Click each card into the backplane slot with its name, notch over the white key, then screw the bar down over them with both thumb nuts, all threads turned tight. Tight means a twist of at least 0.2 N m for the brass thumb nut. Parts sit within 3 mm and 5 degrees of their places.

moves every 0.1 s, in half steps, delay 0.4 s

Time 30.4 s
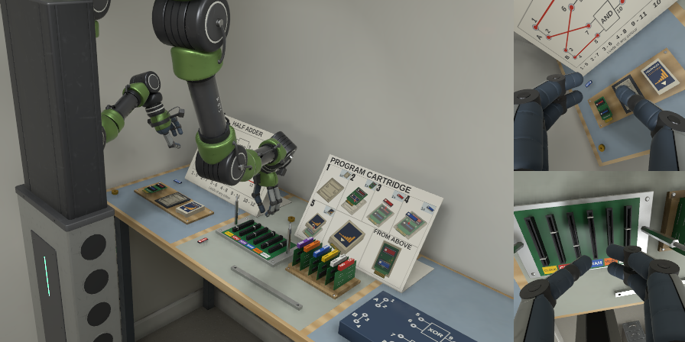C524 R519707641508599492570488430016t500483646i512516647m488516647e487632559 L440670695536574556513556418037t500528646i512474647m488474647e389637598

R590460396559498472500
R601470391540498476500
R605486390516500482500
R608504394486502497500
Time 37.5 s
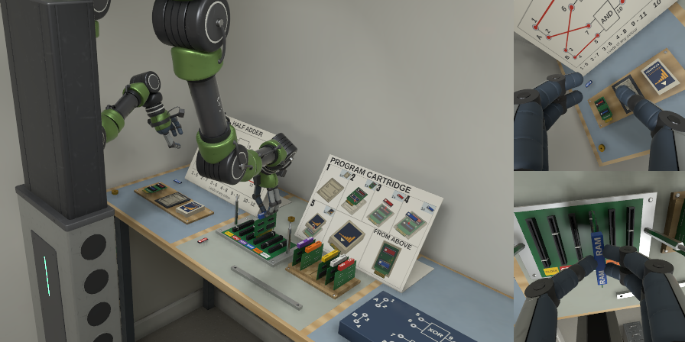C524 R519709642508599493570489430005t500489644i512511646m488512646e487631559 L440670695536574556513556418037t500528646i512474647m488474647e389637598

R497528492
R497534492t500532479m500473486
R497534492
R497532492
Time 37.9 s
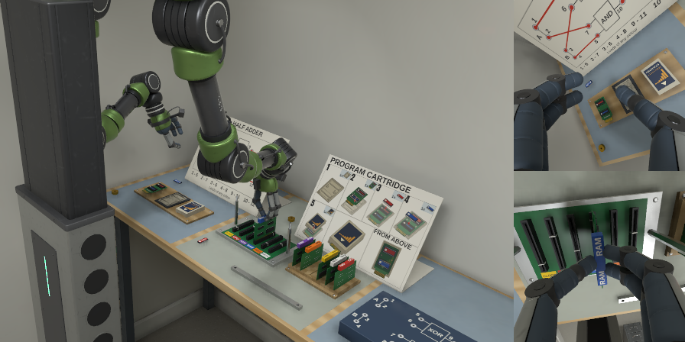C524 R519712642508599493570489429005t500490644i512512646m488512646e488631560 L440670695536574556513556418037t500528646i512474647m488474647e389637598

R499518494
R502508496
R502498496
R502492498
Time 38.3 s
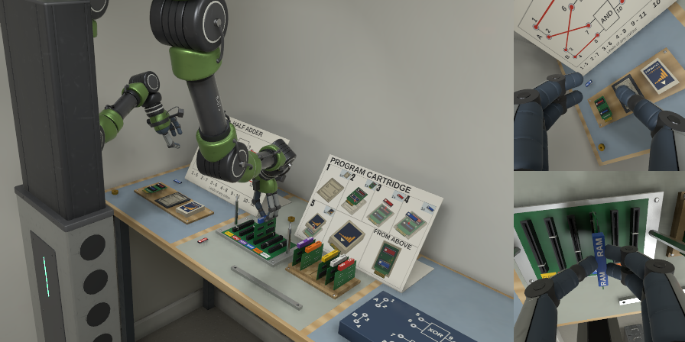C524 R519713642508599493570490429005t500491643i512512646m488513646e488630561 L440670695536574556514556418037t500528646i512474647m488474647e389637599

R502490498
hold
hold
R500492498502500500500
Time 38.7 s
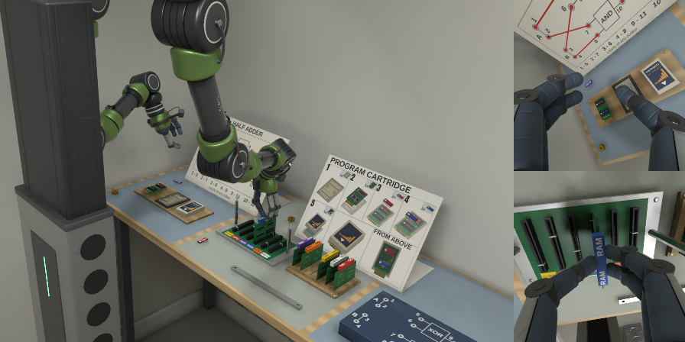C524 R519712642508599493570489430005t500490643i512512646m488512646e488631561 L440670695536574556514556418037t500528646i512474647m488474647e389637599

hold
hold
Rt500525485i500479490m500479490
Rt500509496i500492497m500492497
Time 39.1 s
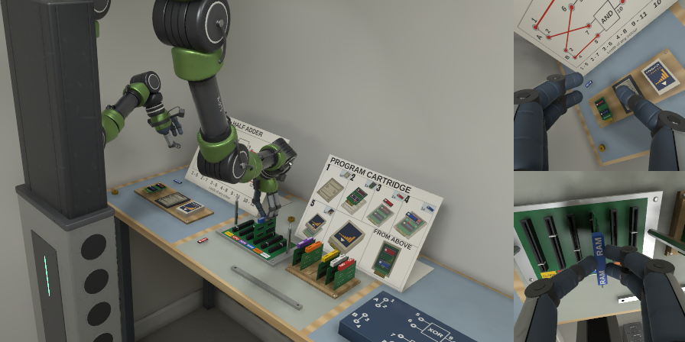C524 R519712642507599492570489430005t500490644i512512646m488512646e488631560 L440670695536575556513556418037t500528646i512474647m488474647e389637599

Rt500499500i500501500m500501500
R500494500t500498500i500502500m500502500
Rt500498500i500503500m500503500
Rt500499499
hold
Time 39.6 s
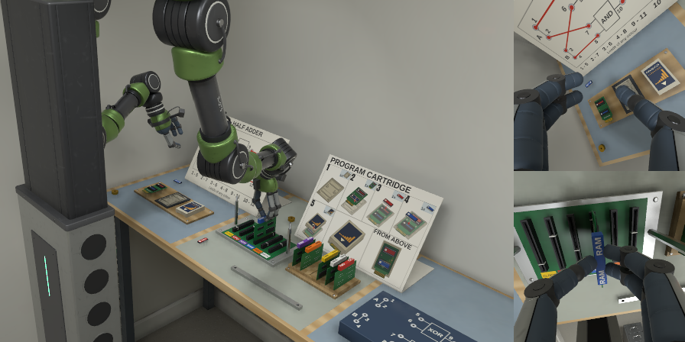C524 R519712642508599493570490429008t500488644i512513647m488513647e488631560 L440670695536574556513556418037t500528646i512474647m488474647e389637598

Rt500499500
Rt500498501
Rt500497501
R500496496t500497501
R500482496502500500500i500501500
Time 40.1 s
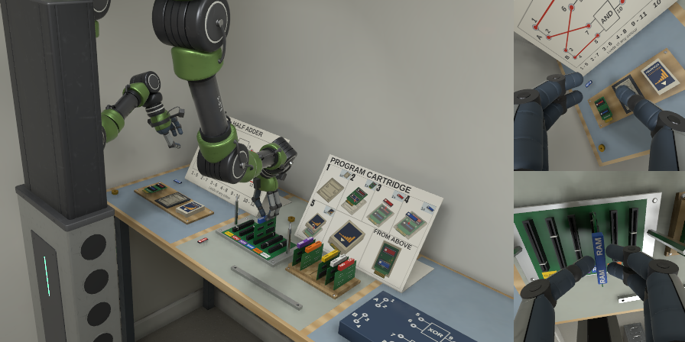C524 R519711642508599493570490429013t500486644i512516647m488516647e488631560 L440670695536574556513556418037t500528646i512474647m488474647e389637598

R505466491508500497500
R519452472535498488500
R539444448562498479500
R565442415575496472500
R587448392569498471500
R605470384532500481500
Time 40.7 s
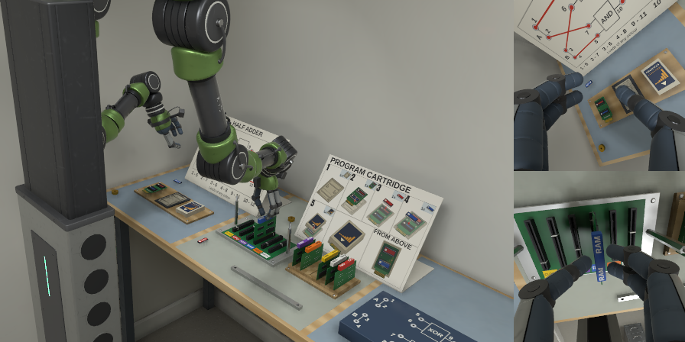C524 R520709642508600494570490429016t500483645i512516647m488516647e487632559 L440670695536574556513556418037t500528646i512474647m488474647e389637598

R609498388492502497500
R601522407456502517500
R587538425435502529500
R563540445439502531500
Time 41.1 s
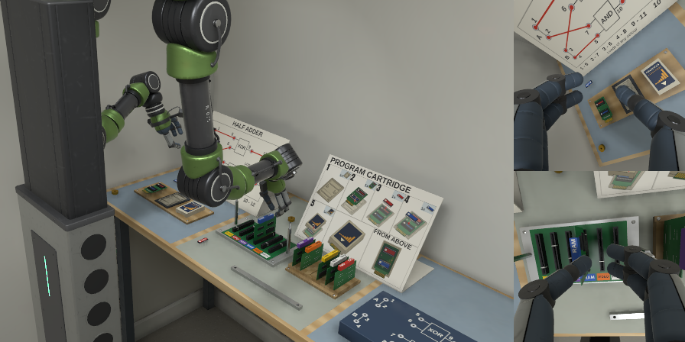C524 R528701632519594528571507430017t500483645i512517647m488516647e477637537 L440670695536574556513556418037t500528646i512474647m488474647e389637598

R542534461452502523500
R520520476
R507508487487500507500
hold
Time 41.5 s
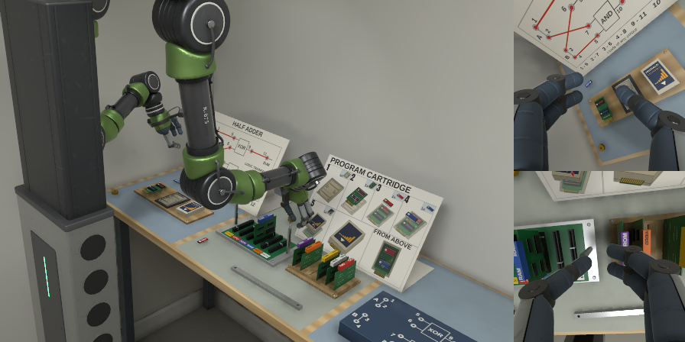C524 R544703617515597517571501429017t500483645i512517647m488516647e483636540 L440670695536574556514556418037t500528646i512474647m488474647e389637599

hold
hold
R500500500
hold
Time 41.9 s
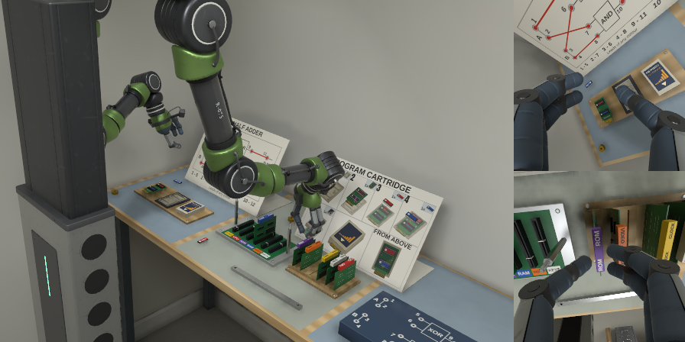C524 R549707612505600496571494429017t500483645i512517647m488516647e493633548 L440670695536575556513556418037t500528646i512474647m488474647e389637598

hold
R498506498500500498500
R496516500
R496526500
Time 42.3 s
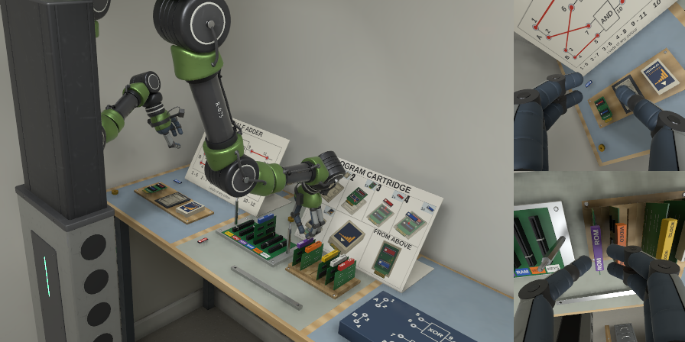C524 R549708611504600495571494430017t500483645i512517647m488516647e494633548 L440670695536574556513556418037t500528646i512474647m488474647e389637599

R498532502
R500532500
R500526500
R500516498
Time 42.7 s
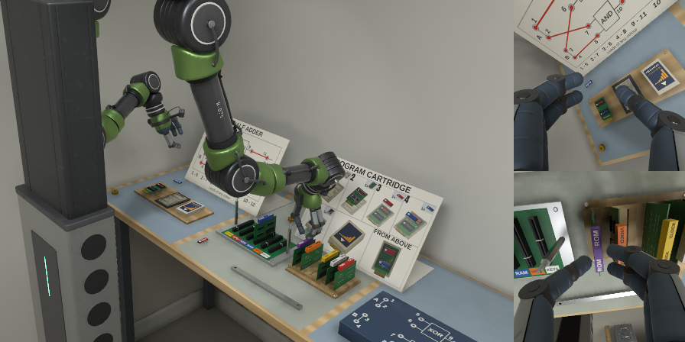C524 R549709611505600495571493430017t500483645i512517647m488516647e494633548 L440670695536574556513556418037t500528646i512474647m488474647e389637598

hold
hold
hold
R498500498
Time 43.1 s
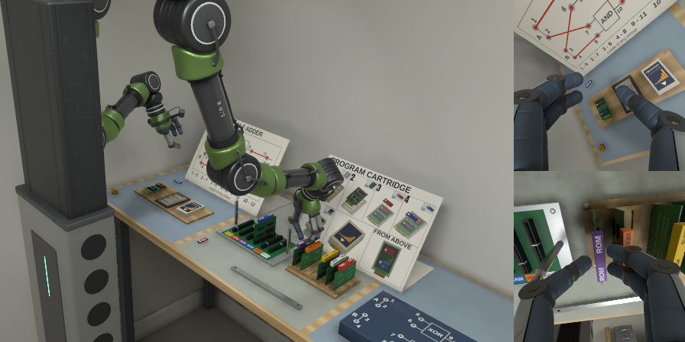C524 R549714612505600495571493430017t500483645i512517647m488516647e495632549 L440670695536575556513556418037t500528646i512474647m488474647e389637599

hold
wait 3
R498500498
hold
hold
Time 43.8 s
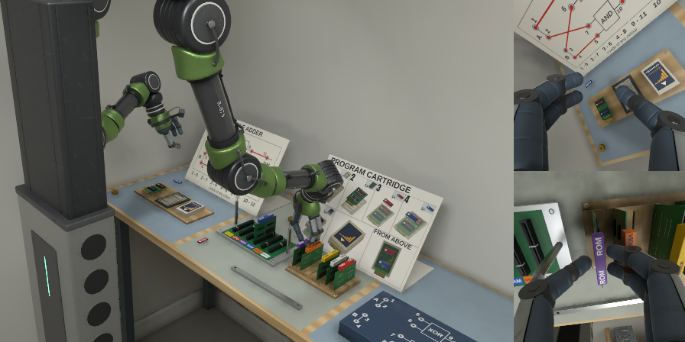C524 R549715612505600495571493430016t500483645i512516646m488516647e495632550 L440670695536574556513556418037t500528646i512474647m488474647e389637599

Rt500504500i500495500m500495500
hold
Rt500504500i500495500m500495500
Rt500499500i500495500m500495500
Rt500506498i500495498m500495498
Rt500520490i500486493m500485493
Rt500532481i500478488m500477487
Rt500534478i500475486m500474485
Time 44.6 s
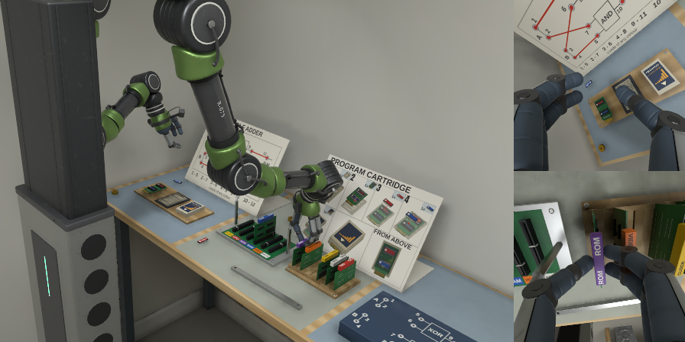C524 R549715612505600495571493430010t500485645i512513647m488512647e495632550 L440670695536574556513556418037t500528646i512474647m488474647e389637599

R498488498t500532479i500474486
R498472498
R498446496506500495500t500531480
R495416494513500491500m500473485
